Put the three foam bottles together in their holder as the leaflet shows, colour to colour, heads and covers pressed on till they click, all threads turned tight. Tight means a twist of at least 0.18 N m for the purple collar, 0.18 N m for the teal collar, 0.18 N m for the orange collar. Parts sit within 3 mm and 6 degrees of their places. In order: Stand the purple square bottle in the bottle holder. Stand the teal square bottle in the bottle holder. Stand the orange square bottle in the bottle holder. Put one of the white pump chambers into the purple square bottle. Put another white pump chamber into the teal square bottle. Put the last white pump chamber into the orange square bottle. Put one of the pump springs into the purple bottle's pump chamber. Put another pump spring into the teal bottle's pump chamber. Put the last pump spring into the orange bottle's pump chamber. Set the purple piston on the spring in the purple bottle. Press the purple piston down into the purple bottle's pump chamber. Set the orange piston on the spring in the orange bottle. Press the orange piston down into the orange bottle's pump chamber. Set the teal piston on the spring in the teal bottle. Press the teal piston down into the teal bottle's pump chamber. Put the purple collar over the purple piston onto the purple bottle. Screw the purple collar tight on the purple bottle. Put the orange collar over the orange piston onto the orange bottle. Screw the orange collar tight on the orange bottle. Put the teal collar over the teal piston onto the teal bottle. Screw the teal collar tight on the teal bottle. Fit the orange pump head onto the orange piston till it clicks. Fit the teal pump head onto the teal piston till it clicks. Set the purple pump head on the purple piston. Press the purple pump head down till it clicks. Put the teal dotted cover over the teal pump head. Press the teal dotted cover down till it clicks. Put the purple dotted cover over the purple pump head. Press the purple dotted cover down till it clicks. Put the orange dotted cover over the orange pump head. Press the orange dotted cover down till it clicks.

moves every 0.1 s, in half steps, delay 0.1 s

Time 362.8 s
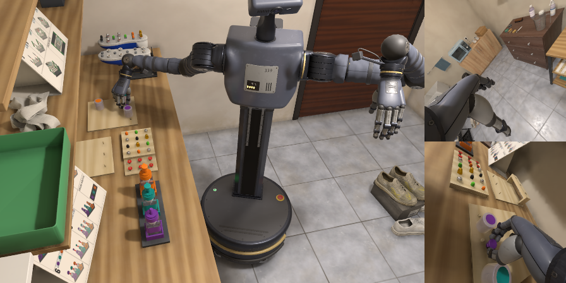C543 R391788629498600497463496407019t515527624i524561626m506562625r490541565l479540559e473736636 L624679466500600500515500599096t515512623i521394624m504394625r487393622l472396602e682676528

Rt500501500i499498499m501500500
Rt501508499i499496499m500498499r500500499
Rt501515496i499493498m500496497r500500497l500500497
Rt501513497m499495498
R500498500t501513497i499492498m499494498r500500497
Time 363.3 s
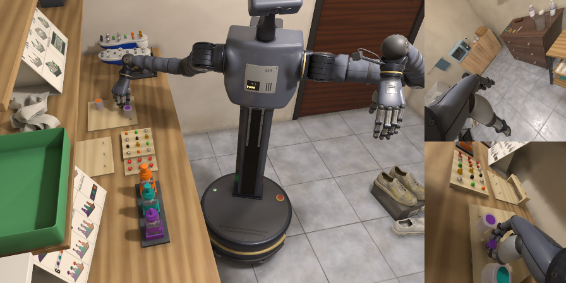C543 R391788629498600497463496407016t515529624i524559625m506561625r490541564l479540558e473736636 L624679466500600500515500599096t515512623i521394624m504394625r487393622l472396602e682676528

R498486499i498492498r500500497l501501498
R493470496m500494498l501501498
R474464481502502501500r500500497l501501498
R455466463504502501500t501514496l500500498
R454466436504496501500r500501497l500500498
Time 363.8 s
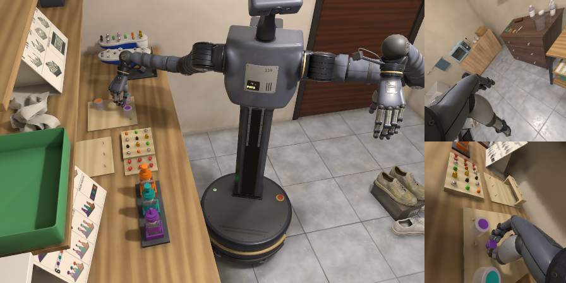C543 R387781627498600498462497408016t515528624i524559626m506560625r490541560l479541554e471734637 L625679466500600500515500599096t515512623i521394624m504394625r487393622l472396602e682676528

R466466415504490501500e469504485
R492468406503484503500r500501498l500501498
R519470404503478503500
R540472408503474503500t502514496i499492497r500501499
R551474413500472503500t502516495i498491496m500493497
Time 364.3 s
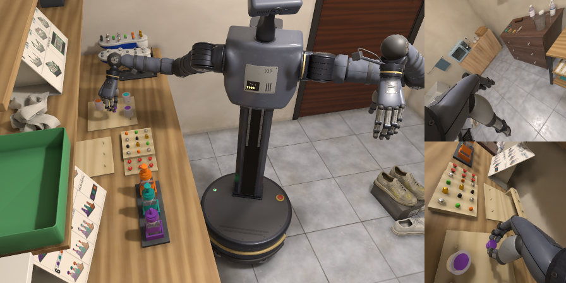C543 R384773603496600501476501403016t515529624i524559626m506561625r490542557l478541551e465735634 L624678466500600500515500599096t515512623i521394624m504394625r487393622l472396602e682677528

R557476415499470502500t502517495i498490497r499501499
R560476418499470502500
R563476420499470502500i498490497
R565478421500470500500
R562478422498472499500
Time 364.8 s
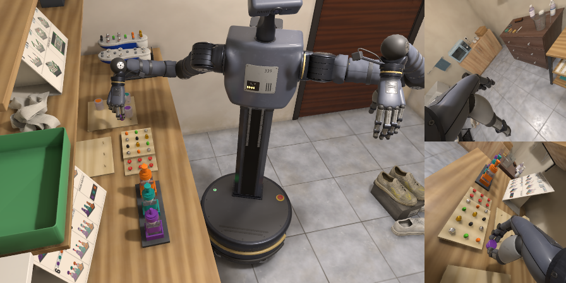C543 R400766580493600501504501400016t515529624i524559626m506561625r490543556l478542551e468737633 L624679466500600500515500599096t515512623i521394624m504394625r487393622l472396602e682677528

R562478422497472500500
R563478420497470500500
R563478420497470500500
R563478420498472499500
R562478419498472499500
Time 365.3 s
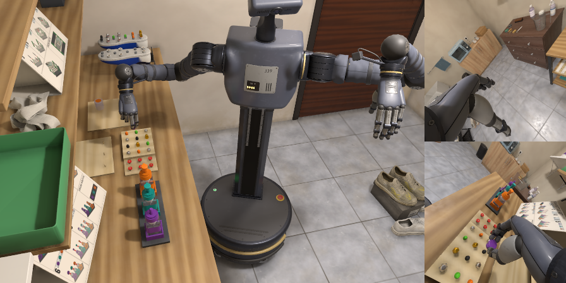C543 R418760557493600498531500405016t515529624i524559626m506561625r490543556l478542551e465739631 L624679466500600500515500599096t515512623i521394624m504394625r487393622l472396602e682677528

R559478419498472499500
R558480418498474499500
R554480415497474500500
R553478414497474500500
R551478413498474499500
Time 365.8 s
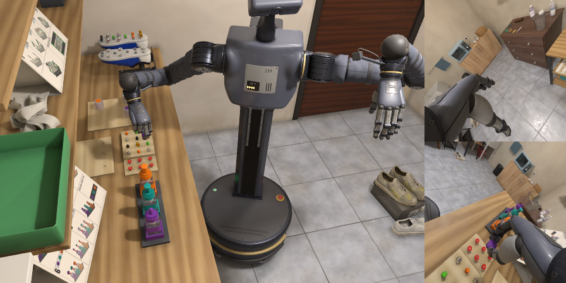C543 R434754534494600495555499416016t515529624i524559626m506561625r490543556l478542551e451739622 L624679466500600500515500599096t515512623i521394624m504394625r487393622l472396602e682677528

R548478410498476499500
R544478406500478497500
R541478404500478497500
R536480403498478496500
R531480403498480496500
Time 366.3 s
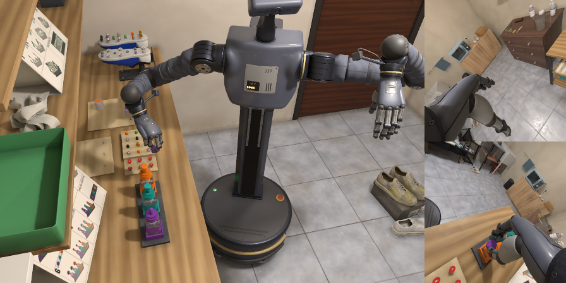C543 R446748509496600495572499431016t515529624i524559626m506561625r490543556l478542551e430731601 L624678466500600500515500599096t515512623i521394624m504394625r487393622l472396602e682677528

R521482411498484499500e452446411
R515484419498486499500e468458416
R511486424498488496500e484478416
R507486423498490496500e504512410
R507488420500490497500e521534403
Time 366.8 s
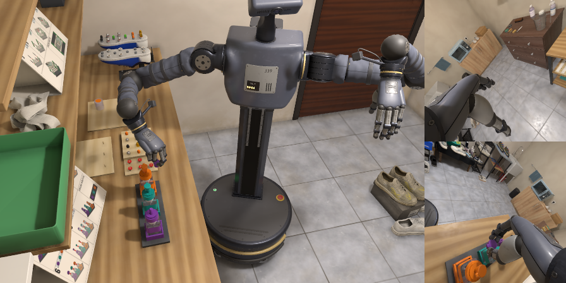C543 R451744486499600495581498442016t515529624i524559626m506561625r490543556l478542551e418718576 L624679466500600500515500599096t515512623i521394624m504394625r487393622l472396602e682677528

R507488413500488497500
R505490403500488497500
R501492395501488498500
R497498394501488498500t503517495
R495508400501490498500
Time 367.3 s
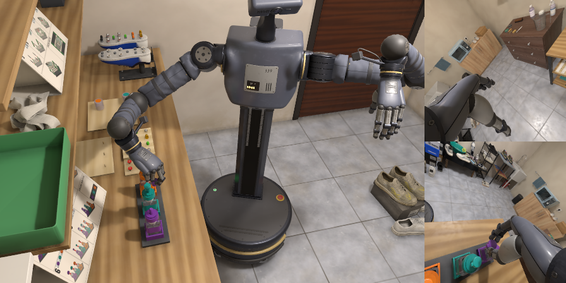C543 R452742460502600497588497452016t515529624i524559626m506561625r490543556l478542551e426724546 L624679466500600500515500599096t515512623i521394624m504394625r487393622l472396602e682677528

R491522410501494498500
R491532433501496498500
R494536464
R495526488
R496512499
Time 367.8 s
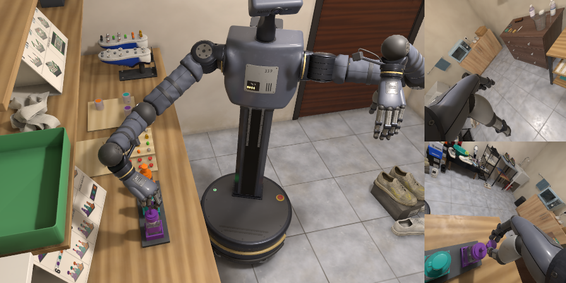C543 R451749442504600500590496456016t515529624i524559626m506560625r490543556l478542551e437720525 L624679466500600500515500599096t515512623i521394624m504394625r487393622l472396602e682677528

hold
hold
hold
R499504507
R497508513501502498500
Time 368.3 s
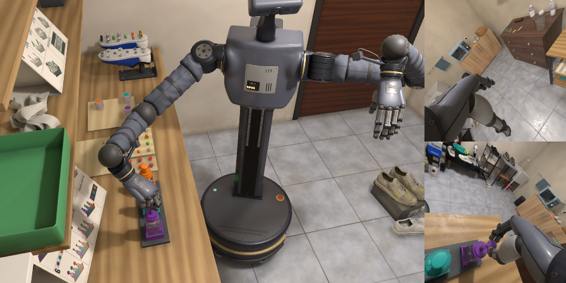C543 R450750442503600499590496456016t515529624i524559626m506560625r490543556l478542551e437721525 L624679466500600500515500599096t515512623i521394624m504394625r487393622l472396602e682677528

R497512510
R499516504
R502516501
R501516498
R500518500
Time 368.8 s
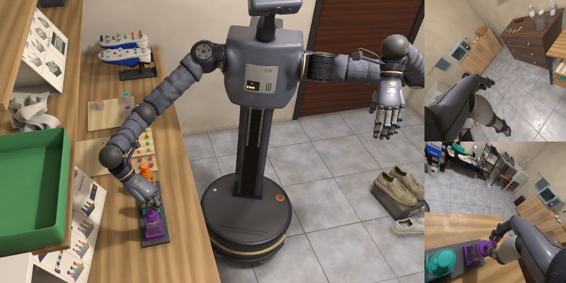C543 R450753444504600499589496455015t515529624i524558626m506560625r490543556l478542551e436722527 L624678466500600500515500599096t515512623i521394624m504394625r487393622l472396602e682676528

R500520500
R500520500i498490496m499494498
hold
hold
R499502502
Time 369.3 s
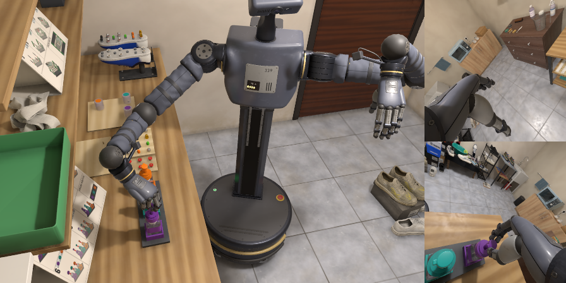C543 R450753444504600498589495455015t515528624i523558625m506560625r490543556l478542551e436723527 L625679466500600500515500599096t515512623i521394624m504394625r487393622l472396602e682677528

R498484499
R499476492
R503476487499498502500
R504486493
R501494498
